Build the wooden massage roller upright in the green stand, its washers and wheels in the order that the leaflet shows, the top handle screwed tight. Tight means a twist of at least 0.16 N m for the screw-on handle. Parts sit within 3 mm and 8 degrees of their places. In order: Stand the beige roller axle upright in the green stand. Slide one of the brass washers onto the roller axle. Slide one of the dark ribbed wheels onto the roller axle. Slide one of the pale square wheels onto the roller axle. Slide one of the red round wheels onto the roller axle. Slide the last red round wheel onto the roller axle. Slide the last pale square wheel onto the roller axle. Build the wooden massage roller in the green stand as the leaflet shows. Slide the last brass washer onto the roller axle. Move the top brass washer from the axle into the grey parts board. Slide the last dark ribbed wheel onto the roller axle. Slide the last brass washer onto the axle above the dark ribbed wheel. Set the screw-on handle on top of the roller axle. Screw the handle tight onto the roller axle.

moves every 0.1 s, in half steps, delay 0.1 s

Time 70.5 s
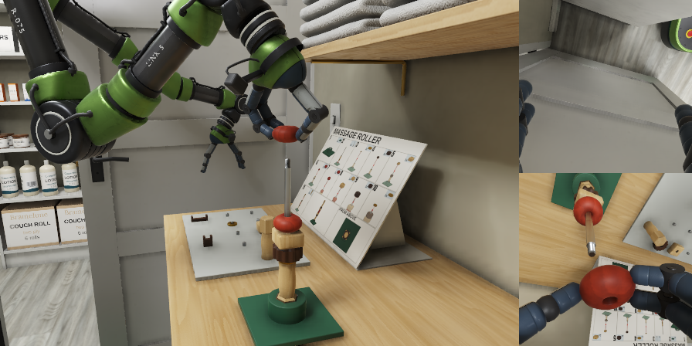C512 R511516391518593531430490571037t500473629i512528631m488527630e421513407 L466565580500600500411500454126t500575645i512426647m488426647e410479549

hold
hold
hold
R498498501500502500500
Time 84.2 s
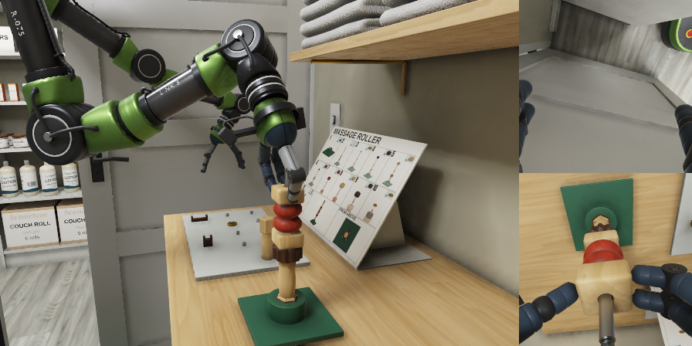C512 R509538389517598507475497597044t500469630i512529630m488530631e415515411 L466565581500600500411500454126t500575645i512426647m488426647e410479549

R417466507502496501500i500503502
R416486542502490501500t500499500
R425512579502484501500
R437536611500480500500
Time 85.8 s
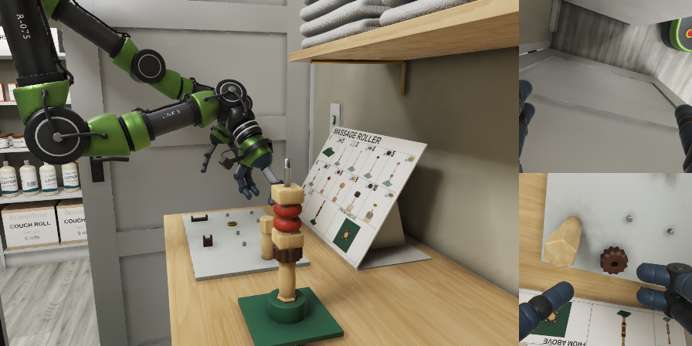C512 R501560456512598515437496578052t500465632i512534633m488534633e407516420 L466565581500600500411500454126t500575645i512426647m488426647e410479549

R519562530
R509540513
hold
hold
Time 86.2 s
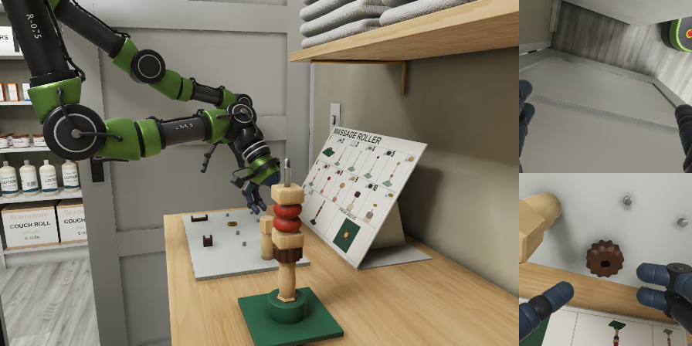C512 R505572462512598516435496576052t500465632i512534633m488534633e412515423 L466565581500600500411500454126t500575645i512426647m488426647e410479549

R498500499
hold
R498502499
R501520502
R505542505
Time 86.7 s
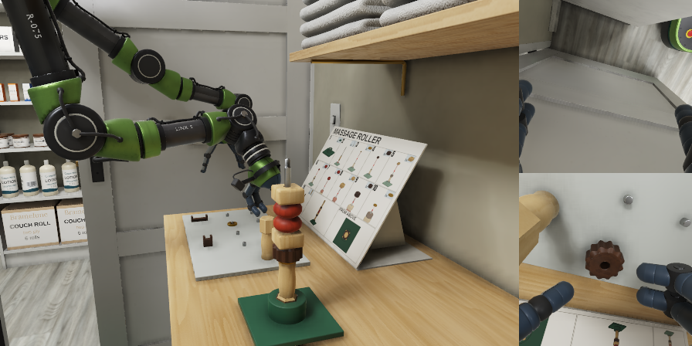C512 R505573462513598516435496576052t500465632i512534633m488534633e412515423 L465565581500600500411500454126t500575645i512426647m488426647e410479549

R508560508
R508564508
R508558508
R504548507
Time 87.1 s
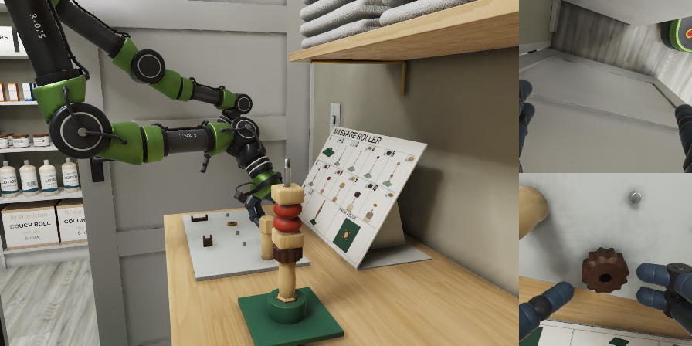C512 R507581464512598516435496576052t500465632i512534633m488534633e414514424 L466565581500600500411500454126t500575645i512426647m488426647e410479549

R501528504
R499512502
hold
hold
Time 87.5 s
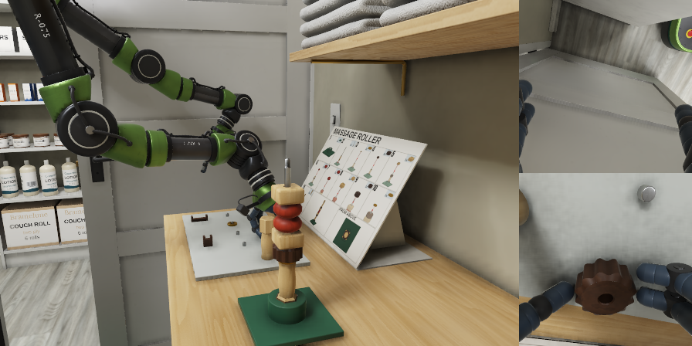C512 R507588465512598516435496576052t500465632i512534633m488534633e416514426 L466565581500600500411500454126t500575645i512426647m488426647e410479549

hold
R498500499t500505497i500495497m500495497
R498502499
Rt500505498m500496498
Rt500505500i500495500m500495500
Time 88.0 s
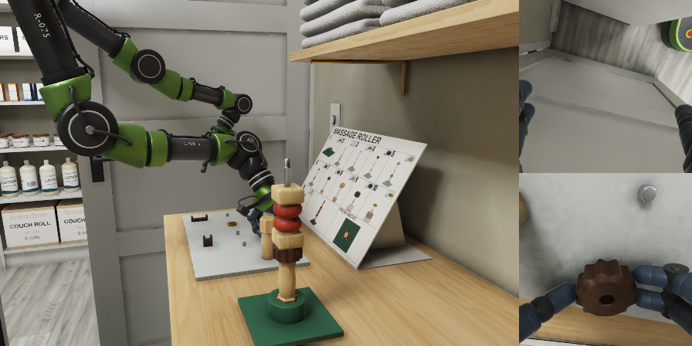C512 R507588465513598516435496576044t500468629i512530631m488530631e416514426 L466565581500600500411500454126t500575645i512426647m488426647e410479549

Rt500500501i500495500m500499500
Rt500501500i500499500
Rt500503498i500499499m500498499
Rt500507497i500498499m500496498
Rt500507497i500497498m500495498
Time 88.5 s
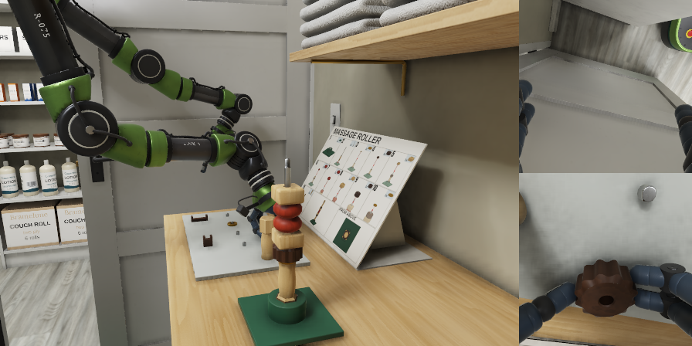C512 R507588465513598516435496576043t500469630i512528631m488529631e416514426 L465565581500600500411500454126t500575645i512426647m488426647e410479549

R499490498
R499476498i500496499
R499454498
R499432498
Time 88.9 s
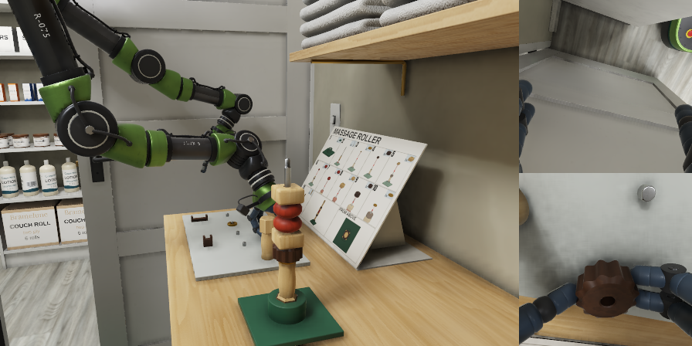C512 R507587465513598516435496576041t500470629i512528630m488529631e416514426 L466565581500600500411500454126t500575645i512426647m488426647e410479549

R498408483
R501388459
R502378430
R501376411
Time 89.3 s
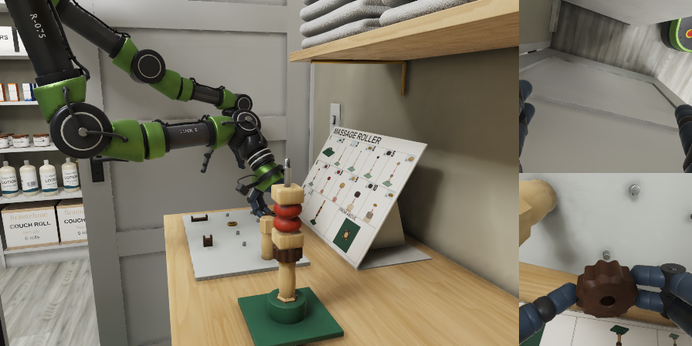C512 R508573462513598516435496576041t500470629i512528630m488529631e413514424 L466565581500600500411500454126t500575645i512426647m488426647e410479549

R502376401
R501378397
R503378397
R503380397
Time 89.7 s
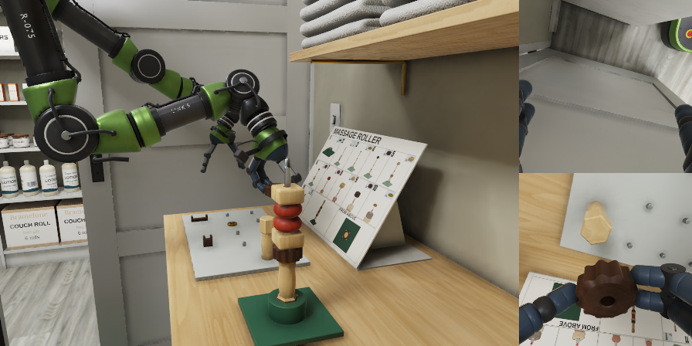C512 R508551446513598517435496576041t500470629i512528630m488529631e411515420 L465565581500600500411500454126t500575645i512426647m488426647e410479549

R502380399
R502384399
R502396401
R502410401
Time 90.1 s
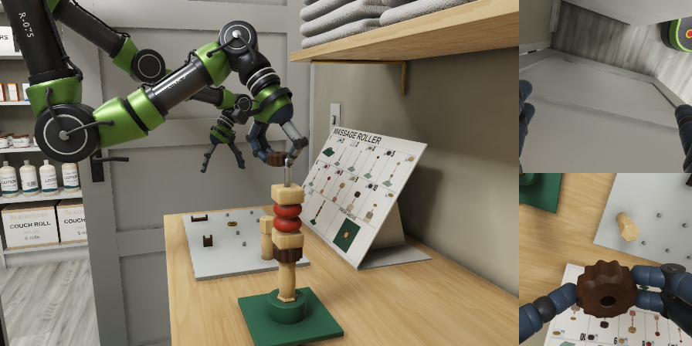C512 R509530429513598517435496576041t500470629i512528630m488529631e415515417 L466565581500600500411500454126t500575645i512426647m488426647e410479549

R502428399
R501444397500500500500
R502462395
R502476395
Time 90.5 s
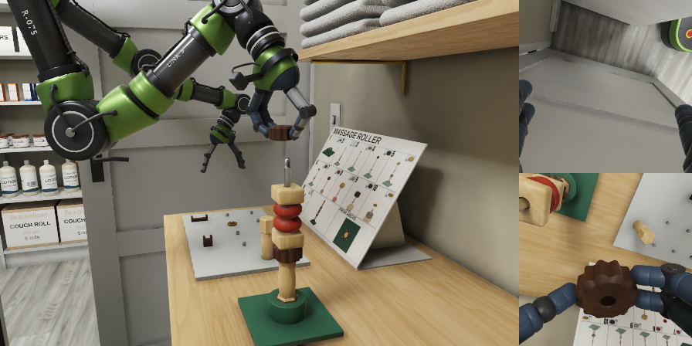C512 R510517411513598517435495576041t500470629i512528630m488529631e421513414 L466565581500600500411500454126t500575645i512426647m488426647e410479549

R502488401
R500498415
R500502438
R497502466
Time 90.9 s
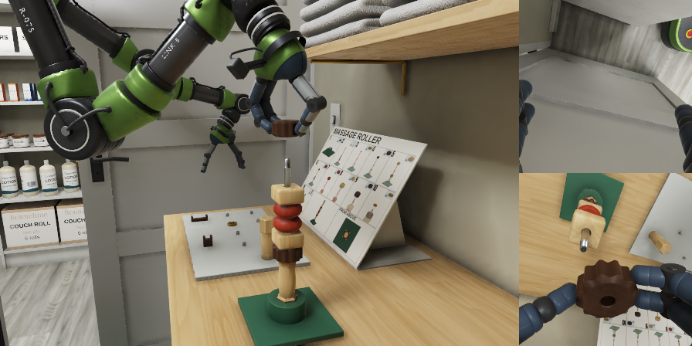C512 R510514394513598517435495576041t500470629i512528630m488529631e425512409 L466565581500600500411500454126t500575645i512426647m488426647e410479549

hold
hold
R498498501
hold
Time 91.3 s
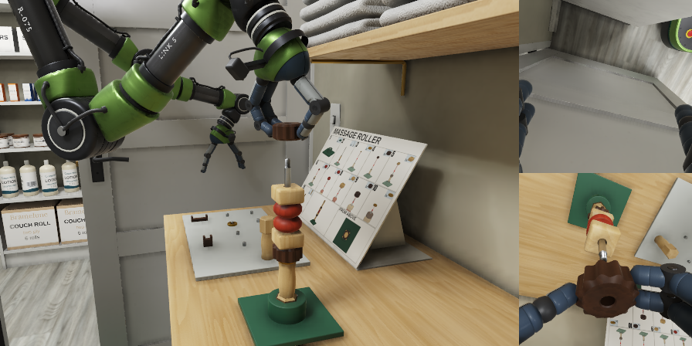C512 R510515389513598517435495576041t500470629i512528630m488529631e425512407 L466565580500600500411500454126t500575645i512426647m488426647e410479549

R499502502499500502500
R503510505499502504500
R504518507500502506500
R502526507
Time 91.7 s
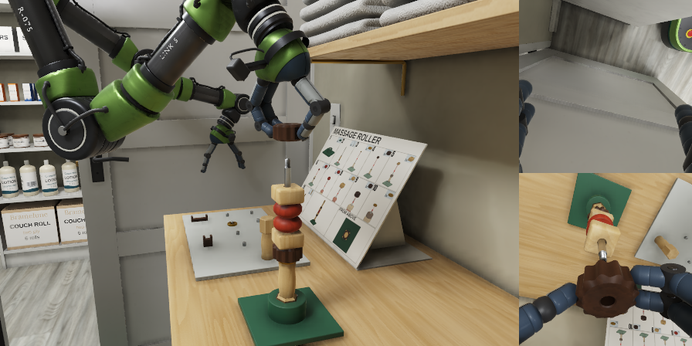C512 R511515390512598516435495576041t500470629i512528630m488529631e425512408 L466565581500600500411500454126t500575645i512426647m488426647e410479549

R499530502
R498534501
R496534499
R496534499
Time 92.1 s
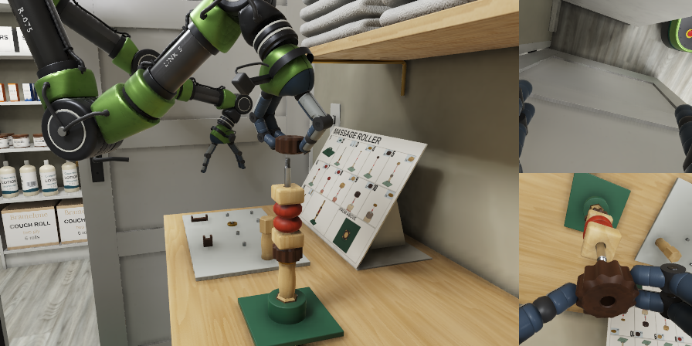C512 R512521390509598517436493577041t500470629i512528630m488529631e424512408 L466565581500600500411500454126t500575645i512426647m488426647e410479549

R496538499
R496542499
R498542499t500505499i500498499m500493498
R496538499
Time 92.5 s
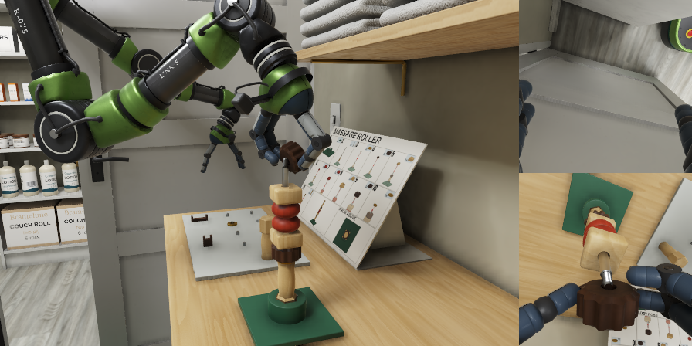C512 R511527390510598517436493577039t500472628i512525630m488530631e420513409 L466565581500600500411500454126t500575645i512426647m488426647e410479549

R496528499
hold
hold
Rt500502500i500500501m500495499
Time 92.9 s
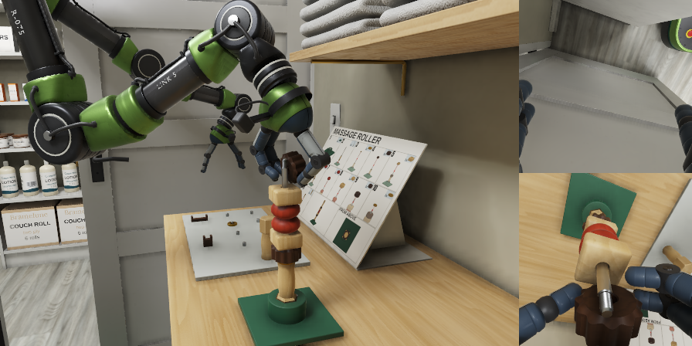C512 R511533390510598517436493576035t500473628i512524629m488528630e418514409 L466565581500600500411500454126t500575645i512426647m488426647e410479549

Rt500502500i500499501
Rt500502499i500498500m500498500
Rt500503499i500497499m500498500
Rt500494502i500505501m500505502
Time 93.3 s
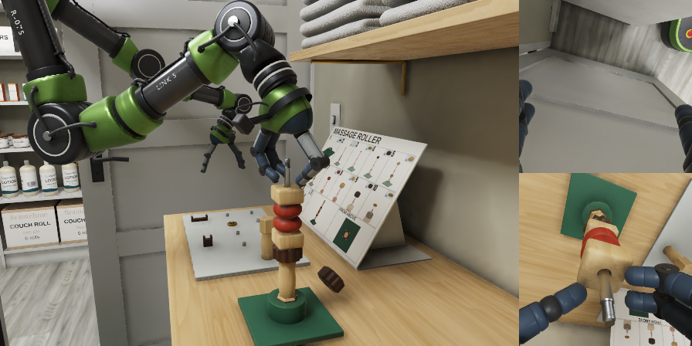C512 R511533390510598517436493577029t500477628i512523630m488523629e418514409 L466565581500600500411500454126t500575645i512426647m488426647e410479549

Rt500489503i500510502m500510502
R498496499t500490502
hold
R496492499i500502500
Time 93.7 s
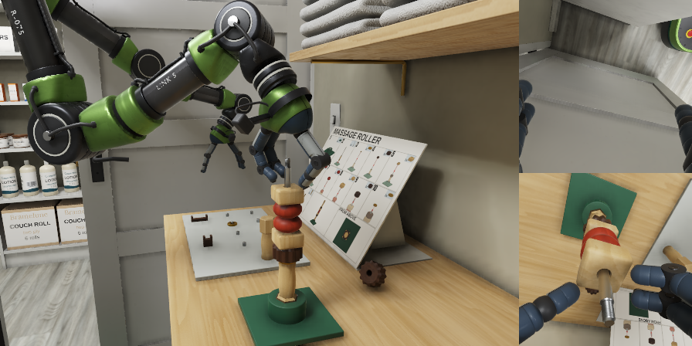C512 R511533390510598517436493577044t500469630i512530631m488530631e418514409 L466565581500600500411500454126t500575645i512426647m488426647e410479549

R484484490
R468474479
R445466475
R424462482
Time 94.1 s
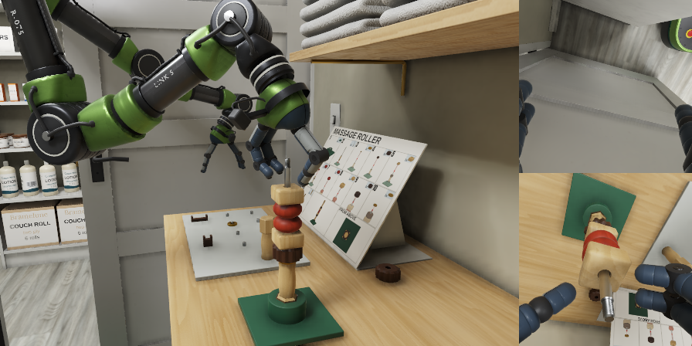C512 R509531389510598517436493577048t500467630i512532631m488532631e417514409 L466565581500600500411500454126t500575645i512426647m488426647e410479549

R416478521498500501500
R419498569
R425518610497500503500
R428528630
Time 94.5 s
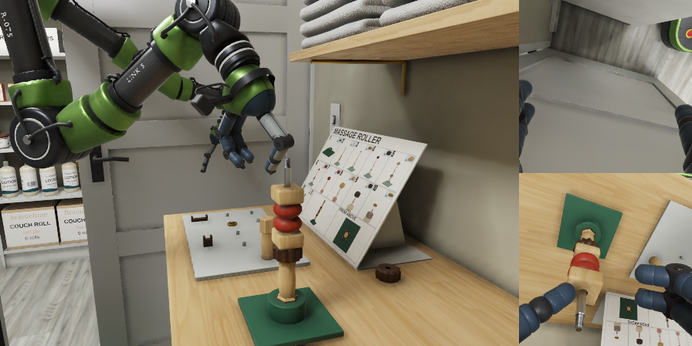C512 R497527391510598516436494577048t500467630i512532631m488532631e407516411 L465565580500600500411500454126t500575645i512426647m488426647e410479549

R430532636499498504500
R434534637499498504500
R441534640
R451536642499500502500
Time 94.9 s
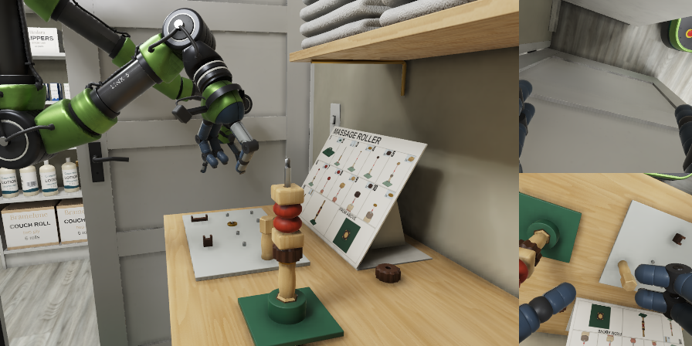C512 R485532414508599514436494576048t500467630i512532631m488532631e392517413 L465565581500600500411500454126t500575645i512426647m488426647e410479549

R460538647499500502500
R470540649499500504500
R480540652499498504500
R490540653
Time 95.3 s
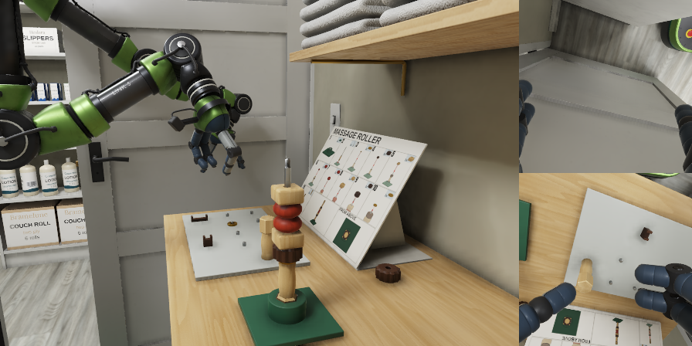C512 R477539439507599512436495577048t500467630i512532631m488532631e390516411 L465565581500600500411500454126t500575645i512426647m488426647e411478549

R496542652499498502500
R500542651499500502500
R503544644499500502500
R504546632499500502500
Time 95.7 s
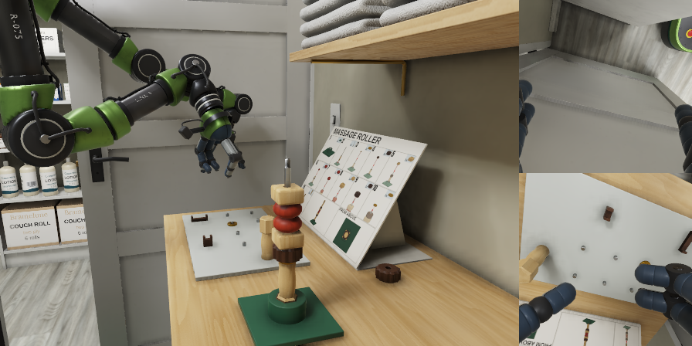C512 R476546465506599510435496576048t500467630i512532631m488532631e400516417 L466565581500600500411500454126t500575645i512426647m488426647e410479549

R505556613
R505566595501498502500
R505580574
R504586555
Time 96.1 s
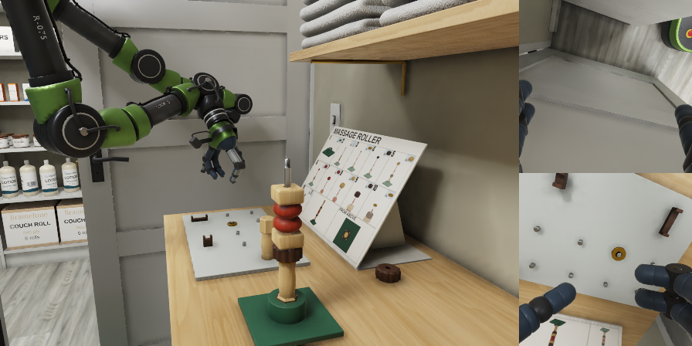C512 R477556486505599509435496576048t500467630i512532631m488532631e408515429 L466565581500600500411500454126t500575645i512426647m488426647e410479549

R503584536
R502572521
R499548510500500500500
hold
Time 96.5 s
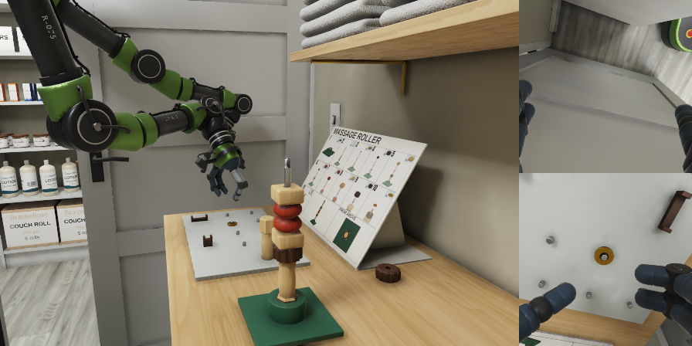C512 R478571494504599510435495576048t500467630i512532631m488532631e411513433 L466565581500600500411500454126t500575645i512426647m488426647e410479549

R500506500
hold
hold
R499498498
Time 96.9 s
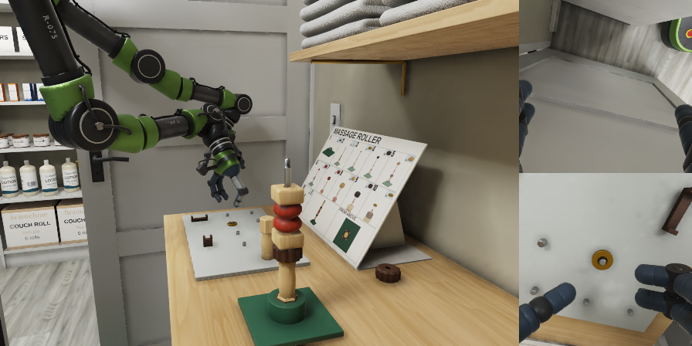C512 R478574495504599509435495576048t500467630i512532631m488532631e411513434 L465565581500600500411500454126t500575645i512426647m488426647e410479549

hold
hold
R499498498
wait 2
R501520498t500505500i500496500m500496500
R502544501
R503564503t500505500m500495500
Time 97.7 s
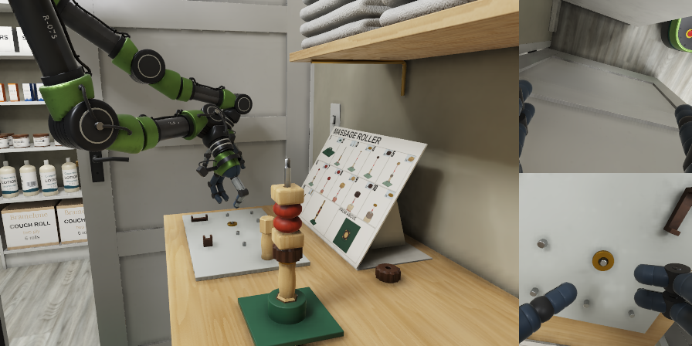C512 R478576495504599509435495576044t500469630i512530631m488530631e411513434 L465565581500600500411500454126t500575645i512426647m488426647e410479549

R503568505t500502499i500498499m500498499
R501562504t500504498i500496499m500497499
R501550502t500501500i500498500m500499500
R499530502i500499500
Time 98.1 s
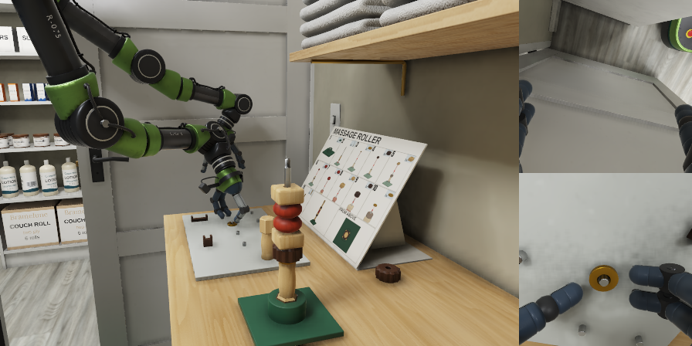C512 R479587496504600509435495576036t500473629i512527630m488526630e413512436 L466565581500600500411500454126t500575645i512426647m488426647e410479549

Rt500499501
Rt500498501
hold
hold
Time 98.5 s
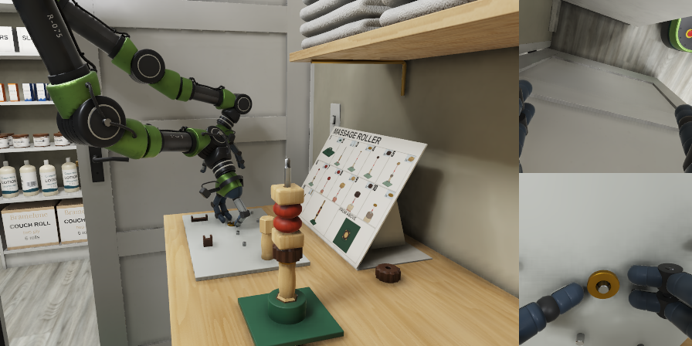C512 R479589496504599509435496576036t500473628i512526631m488526631e414512438 L465565581500600500411500454126t500575645i512426647m488426647e410479549

Rt500503501i500496500m500496500
Ri500495500m500495500
Rt500504501i500495500m500495500
Rt500504501i500495500m500495500
Rt500504501i500495500m500495500
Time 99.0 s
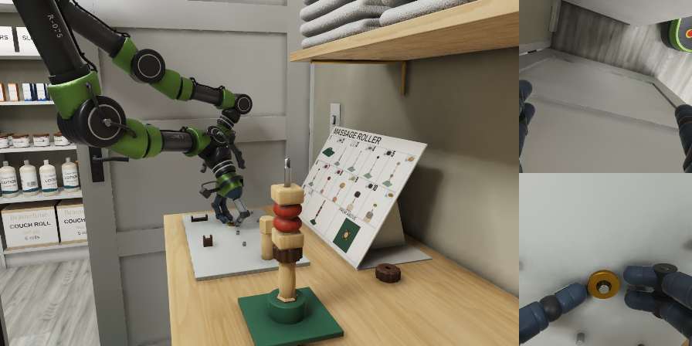C512 R479589496505599509435496576029t500476628i512522631m488522631e414512438 L465565581500600500411500454126t500575645i512426647m488426647e410479549

Rt500504501i500495500m500495500
Rt500504501i500495500m500495500
Rt500504501i500495500m500495500
Rt500498501i500499500m500495500
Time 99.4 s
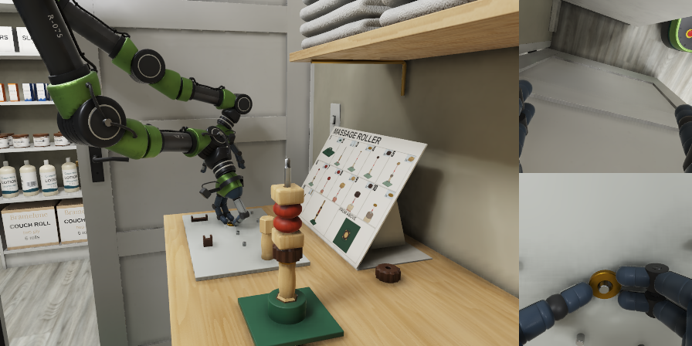C512 R479589496504599509435496576018t500481628i512517631m488516631e414512438 L465565581500600500411500454126t500575645i512426647m488426647e410479549

Rt500501500i500498499m500499499
Rt500502499i500497498m500498498
hold
R497500497
R497488497i500498499
R497470495
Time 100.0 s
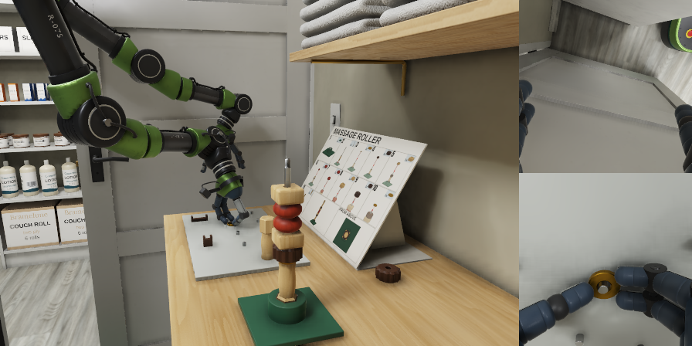C512 R479589496504599509435496576017t500482628i512516631m488516631e414512438 L465565581500600500411500454126t500575645i512426647m488426647e410479549

R499444496
R501422488t500503499i500497499m500497499
R510404461t500504499
R519394431t500504498
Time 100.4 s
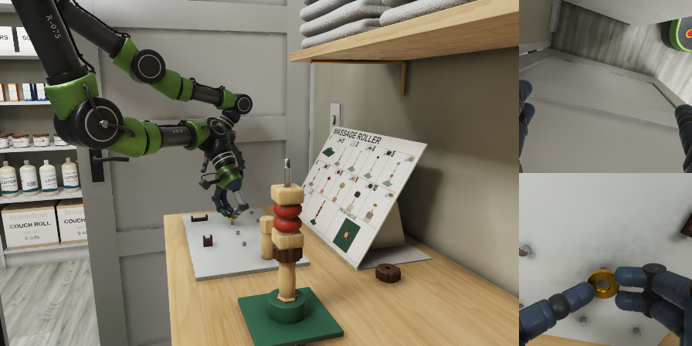C512 R479581496504599510435495576016t500482628i512515630m488515630e413513436 L466565581500600500411500454126t500575645i512426647m488426647e410479549

R527396400498502499500i500496499
R531400384497500497500m500497499
R535404377i500496498
R536406375497500497500
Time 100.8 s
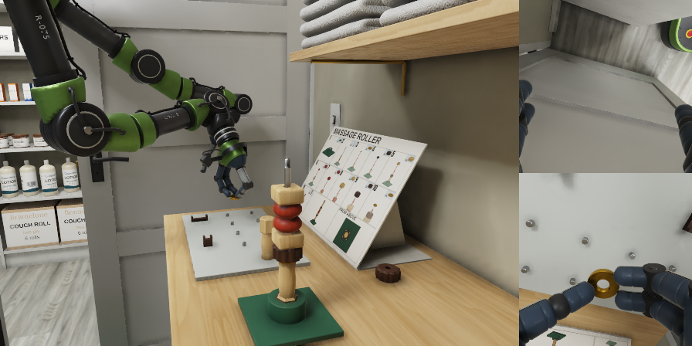C512 R483564481505599509435496576015t500482629i512515631m488515630e409515427 L465565581500600500411500454126t500575645i512426647m488426647e410479549

R536408373
R534408375496502499500
R536406375496500499500
R536406375494500498500
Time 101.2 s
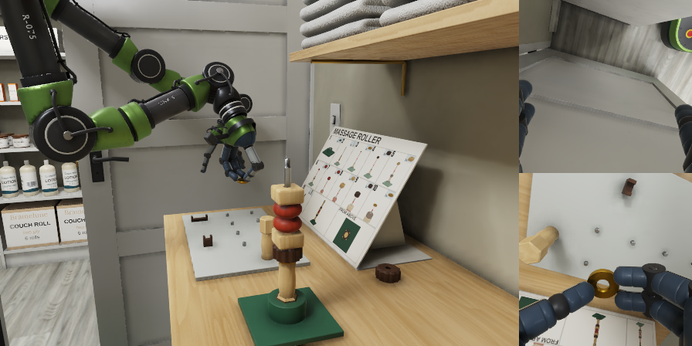C512 R490547460506599508435497576015t500482629i512515631m488515630e407516421 L465565581500600500411500454126t500575645i512426647m488426647e410479549

R536408375495500496500
R536408375
R533412378
R532418382496500499500
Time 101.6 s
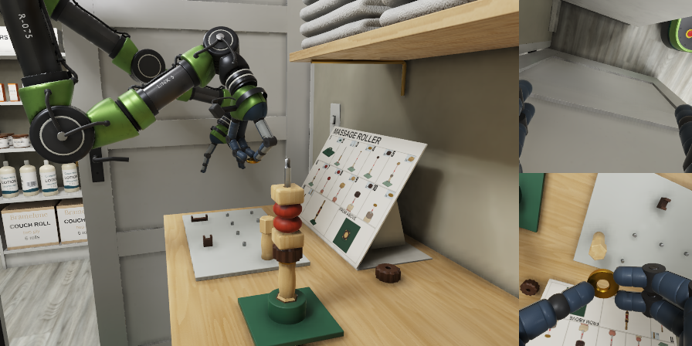C512 R496531438507600507435499576015t500482629i512515631m488515630e410515419 L466565581500600500411500454126t500575645i512426647m488426647e410479549

R531430386
R532442390497500497500
R531456392497502497500
R529470394
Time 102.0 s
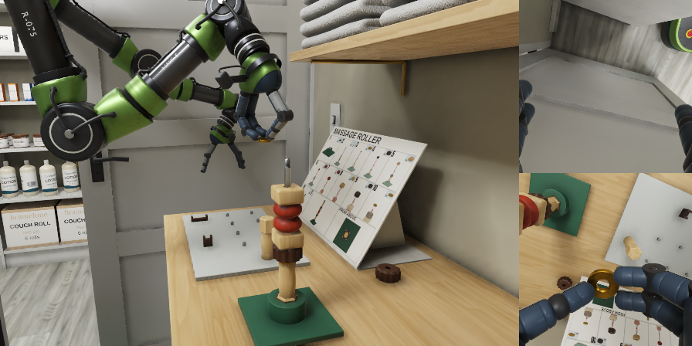C512 R502519418507600506435501576015t500482629i512515631m488515630e418514417 L466565581500600500411500454126t500575645i512426647m488426647e410479549

R528482396497500497500
R527492400497500497500
R524498411
R517504428
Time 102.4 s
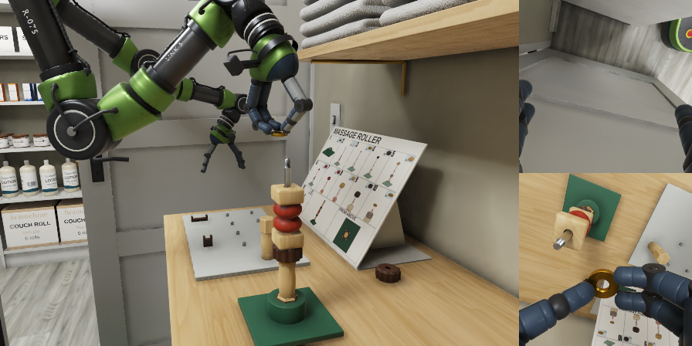C512 R508515400509600504435502576015t500482629i512515631m488515630e423513413 L466565581500600500411500454126t500575645i512426647m488426647e410479549

R510502455
R504500478
R500498494498500499500
hold
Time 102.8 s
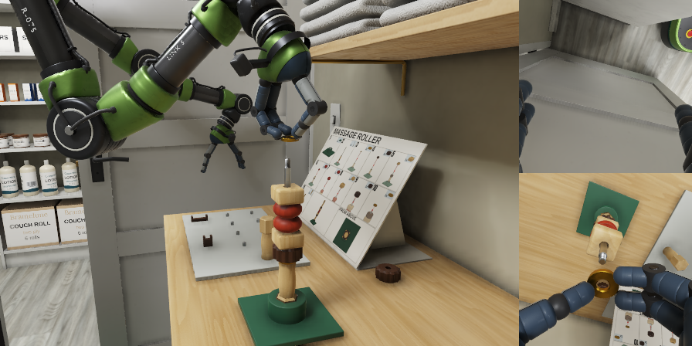C512 R511516390509600504435503576015t500482629i512515631m488515630e425512410 L466565580500600500411500454126t500575645i512426647m488426647e410479549

hold
hold
hold
R496500501
R495500503
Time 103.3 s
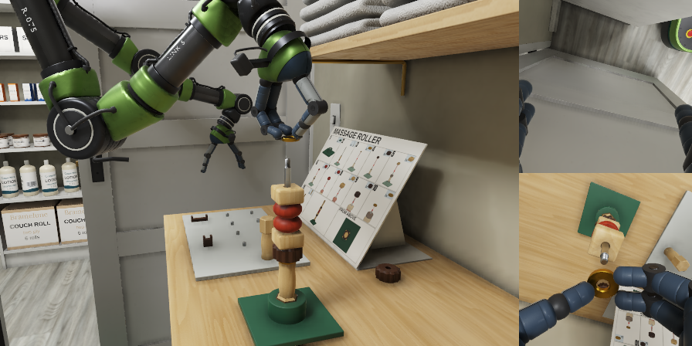C512 R511516390509600503435503576015t500482629i512515631m488515630e425512410 L466565581500600500411500454126t500575645i512426647m488426647e410479549

hold
hold
hold
hold
R495504497495500503500
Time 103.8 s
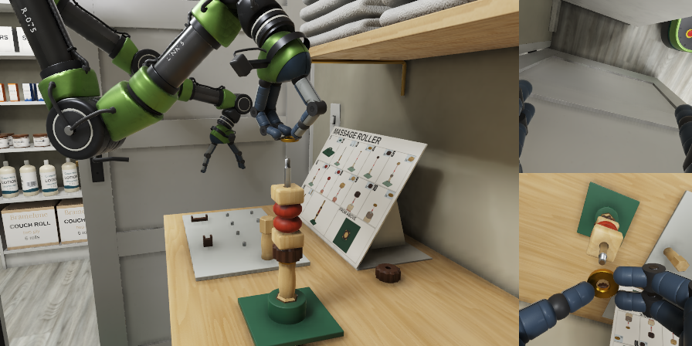C512 R511516391509600503435503576015t500482629i512515631m488515630e425512410 L466565581500600500411500454126t500575645i512426647m488426647e410479549

R493512494492500506500
R493524494492500506500
R495530497495500505500
R496534499
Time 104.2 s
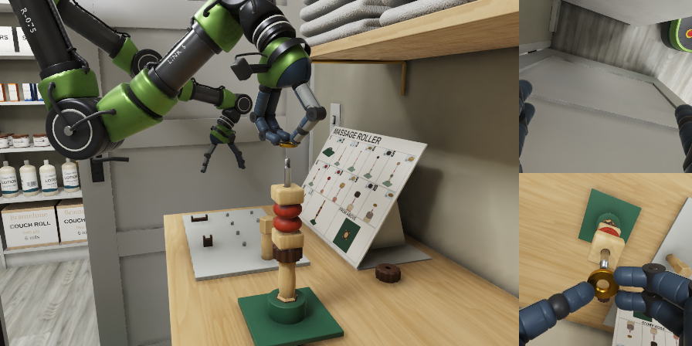C512 R510519390506600499435504576015t500482629i512515631m488515630e424512411 L466565581500600500411500454126t500575645i512426647m488426647e410479549

R496534499
R496536499
R496534499t500505497
R498524499
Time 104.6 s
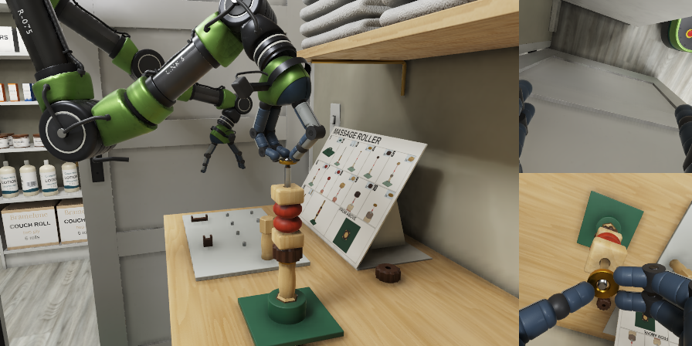C512 R510525390505600499435504576015t500482629i512515631m488515630e421513411 L466565581500600500411500454126t500575645i512426647m488426647e410479549

hold
hold
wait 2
Rt500502499i500498499m500499500
R496496501t500500501i500499500m500499500
